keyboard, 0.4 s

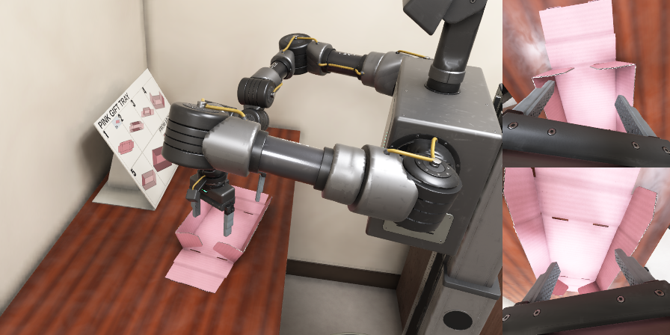R 11 750 1023, -12 93 -35, 99 13 2, 89. L -59 736 884, 0 100 0, -76 0 64, 98. Base. Camera 830, 3 54 84, 100 -6 0

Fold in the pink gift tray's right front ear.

R> d79 r4 w48 i12 q34 j2 z15 L> d9 f64 w22 q17
